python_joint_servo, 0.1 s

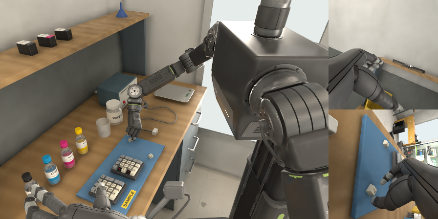R joints 10 57 -37 86 107 -55 -133, 408 -283 36, 44 20 -87, -41 91 0, 16, tips 13 19 105, 13 59 105, 6 37 62, -8 34 55, -18 33 50. L joints -17 37 31 133 82 -35 34, 446 282 423, 51 -82 -27, -82 -38 -42, 81, tips 13 10 103, 18 -89 104, 3 -89 105, -11 -90 102, -24 -88 86. Torso joints 847. Base. Camera 323 513 732, -7 -82 -57, -100 6 3
right.servo_j([0.167, 0.987, -0.651, 1.504, 1.862, -0.964, -2.325])
right.gripper.move(0.016)
right.move_thumb(0.013, 0.019, 0.105)
right.move_index(0.013, 0.059, 0.105)
right.move_middle(0.006, 0.037, 0.062)
right.move_ring(-0.008, 0.034, 0.055)
right.move_little(-0.018, 0.033, 0.050)
left.servo_j([-0.303, 0.647, 0.539, 2.325, 1.430, -0.607, 0.601])
left.gripper.move(0.081)
left.move_thumb(0.013, 0.010, 0.103)
left.move_index(0.018, -0.089, 0.104)
left.move_middle(0.003, -0.089, 0.105)
left.move_ring(-0.011, -0.090, 0.102)
left.move_little(-0.024, -0.088, 0.086)
torso.move(0.847)
base.move(0.000, 0.000, 0.000)

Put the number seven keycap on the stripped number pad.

right.servo_j([0.168, 0.971, -0.650, 1.470, 1.874, -0.976, -2.354])
right.gripper.move(0.009)
right.move_thumb(0.013, 0.024, 0.105)
right.move_index(0.013, 0.055, 0.105)
right.move_middle(0.006, 0.037, 0.061)
right.move_little(-0.017, 0.033, 0.049)
base.move(0.000, 0.000, 0.001)
